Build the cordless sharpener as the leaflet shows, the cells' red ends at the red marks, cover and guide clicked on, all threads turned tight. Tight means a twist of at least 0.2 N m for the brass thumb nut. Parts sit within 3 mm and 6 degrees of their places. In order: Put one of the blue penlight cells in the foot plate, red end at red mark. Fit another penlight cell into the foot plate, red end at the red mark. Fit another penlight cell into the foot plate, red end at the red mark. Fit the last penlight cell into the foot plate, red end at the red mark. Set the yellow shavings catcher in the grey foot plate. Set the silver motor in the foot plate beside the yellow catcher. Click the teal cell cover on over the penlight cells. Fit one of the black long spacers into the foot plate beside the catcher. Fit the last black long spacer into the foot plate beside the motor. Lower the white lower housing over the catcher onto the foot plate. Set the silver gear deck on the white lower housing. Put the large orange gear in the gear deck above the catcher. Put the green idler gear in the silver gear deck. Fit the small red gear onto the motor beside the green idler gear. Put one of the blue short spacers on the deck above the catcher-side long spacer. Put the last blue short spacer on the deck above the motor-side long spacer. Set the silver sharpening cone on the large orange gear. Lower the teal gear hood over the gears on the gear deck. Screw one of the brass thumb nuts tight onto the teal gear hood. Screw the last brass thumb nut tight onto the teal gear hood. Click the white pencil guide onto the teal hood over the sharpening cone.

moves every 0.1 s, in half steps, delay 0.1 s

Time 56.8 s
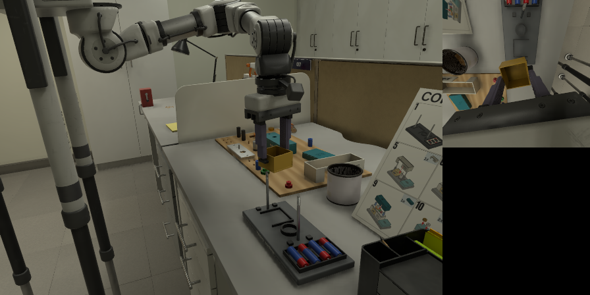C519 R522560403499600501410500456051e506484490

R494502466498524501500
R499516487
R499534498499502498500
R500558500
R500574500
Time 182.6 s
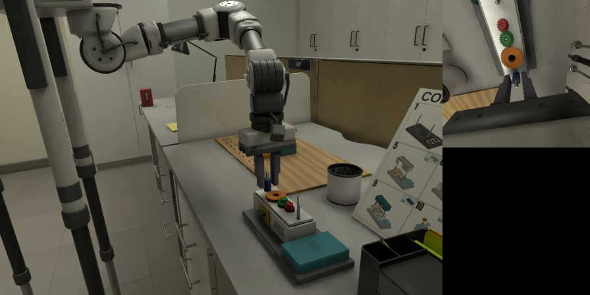C519 R520577406499600500406499467023e507486490

R500446500
R500430509
R500432524
R501446548
R503470577
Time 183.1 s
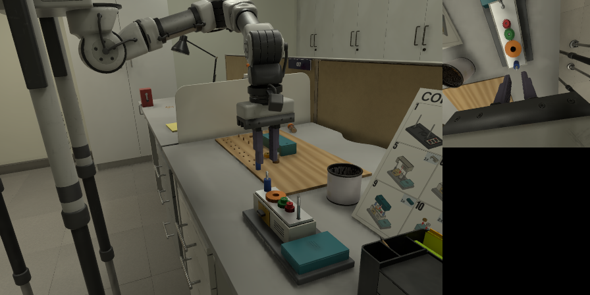C519 R520562411499600500406499467023e502478497

R502490601500500500508
R503500617
R502512621
R501532624
R503552623
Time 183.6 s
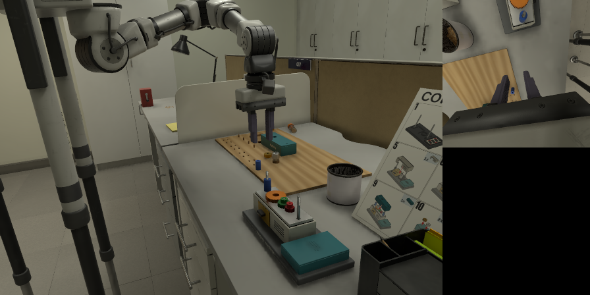C519 R521563441499600500406499467031e485477520

R502570621
R501578608
R502576584
R501560558
R500536530
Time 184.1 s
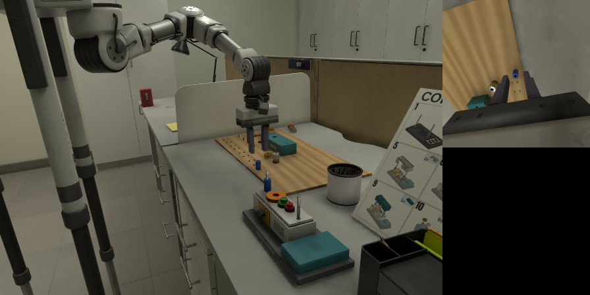C519 R521583468499600500406499467031e473485533

R500516511
R501506502
hold
hold
hold
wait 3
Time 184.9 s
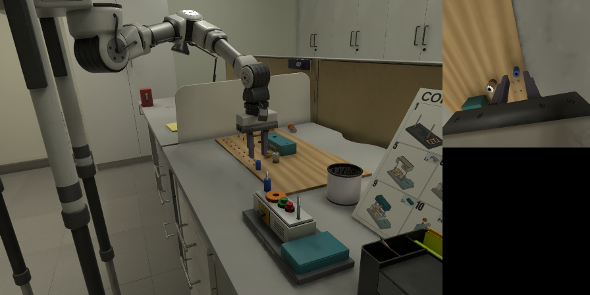C519 R521584468499600500406499467031e472486534

R500506500
R500512500
R500526500
R500534500
R500530500
R500518500
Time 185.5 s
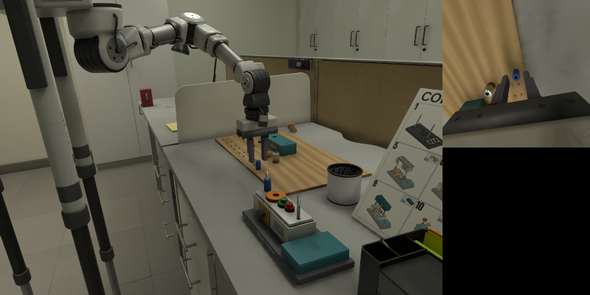C519 R521590468499600500406499467031e474490534

R500508500
hold
hold
R500500500500498500482
hold
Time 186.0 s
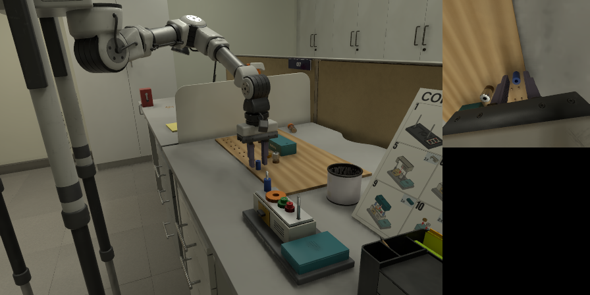C519 R521591468499600500406499466031e474491533

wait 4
R500500500500500500496
hold
hold
R500492500
R500482500
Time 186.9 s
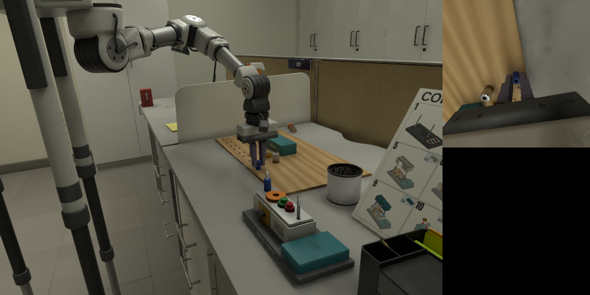C519 R521590468499600500406499466015e474491534

R500456500
R501430497
R502414484
R502410464
R506420434
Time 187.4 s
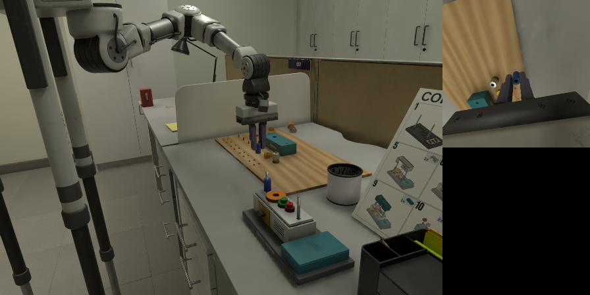C519 R521573465500600500406500466015e472480533

R509436405
R512464386
R514486381500502500500
R514496376
R512498377
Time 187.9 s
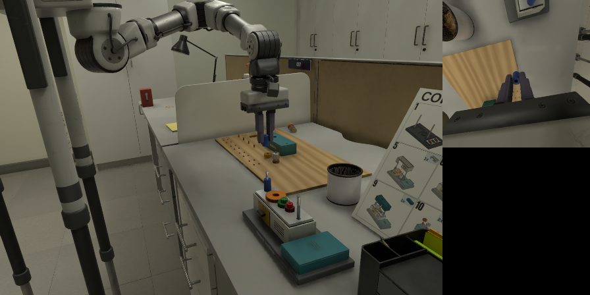C519 R524564436499600500406499467015e491477515

R512500377
R512502377
R512500377
R512500377
R513500379
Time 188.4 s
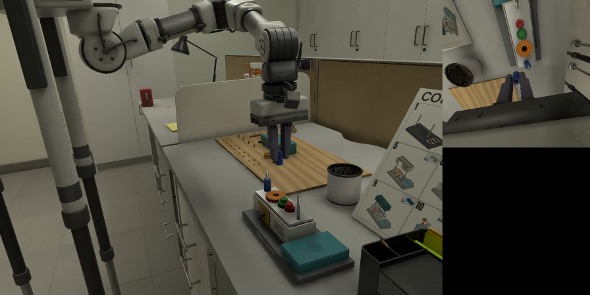C519 R528564403499600501406499467015e506481487

R512500382
R509500396
R508500414
R507500445
R503500472
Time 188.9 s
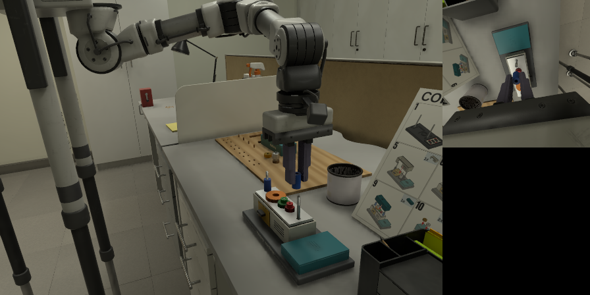C519 R530564378499600501406499467015e511485464

R500500491
hold
R500500500
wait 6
R500502500
R500506500
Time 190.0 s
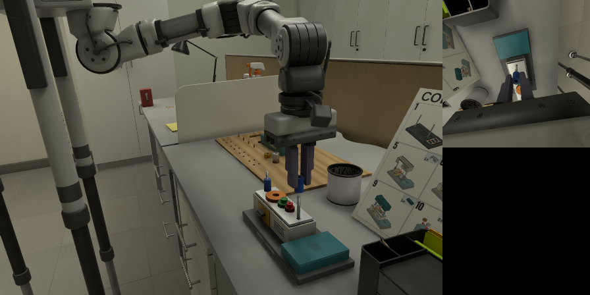C519 R530564377499600500406500467015e512485463

R500508500
R500510500
R500510500
R500508500
R500508500
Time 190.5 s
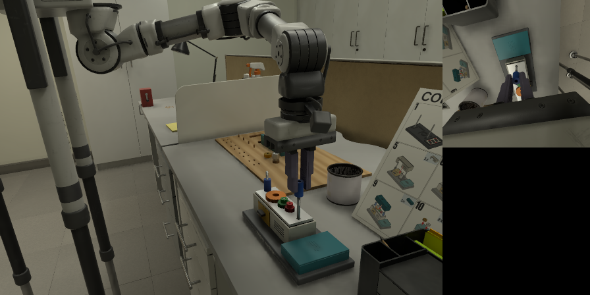C519 R530566377499600500406500467015e512486463

R500508500
R500510500
R500510500
R500510500
R500508500
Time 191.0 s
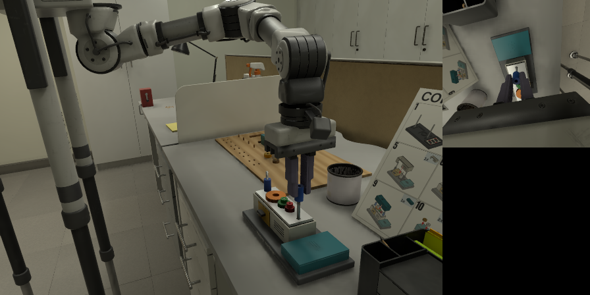C519 R530569377499600500406500467015e512487462

R500508500
R500508500
R500510500
R500510500
R502508499
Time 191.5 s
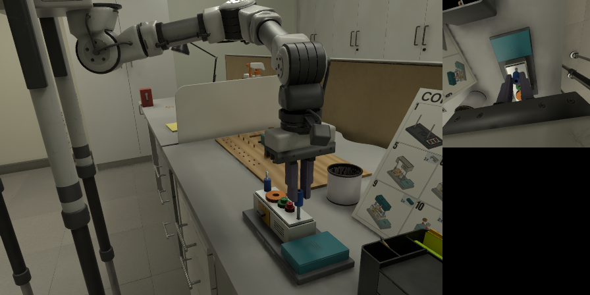C519 R530571377499600500406500467015e512489462

R502508499
R500508500
R500508500
R500508500
R500510500
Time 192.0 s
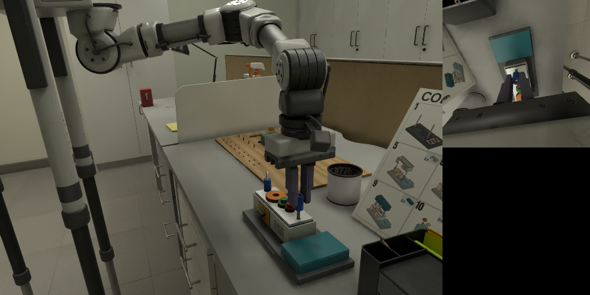C519 R530573377499600500406500467015e512490462

R500510500498500501500
R500510500
R500508500
R500508500
R500508500
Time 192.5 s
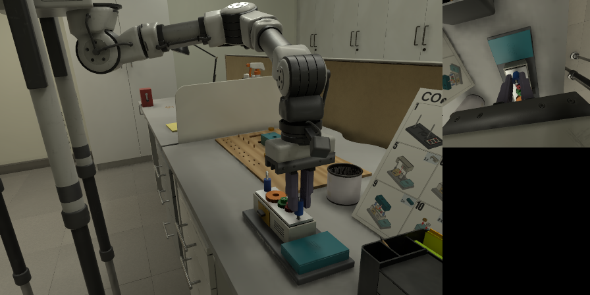C519 R530576377499600500406499467015e513491462

R500510500
R500510500
R500508500
R500506500
hold
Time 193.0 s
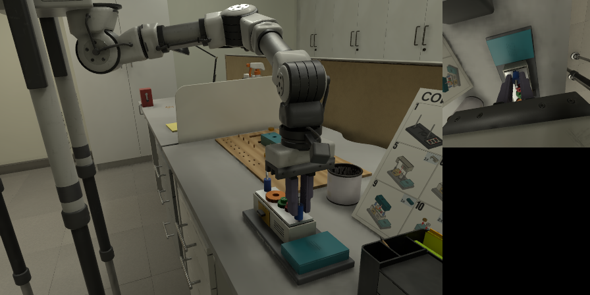C519 R530578377499600500406499467015e513492462

hold
R500502500500500500510
R500502500500500500507
hold
hold
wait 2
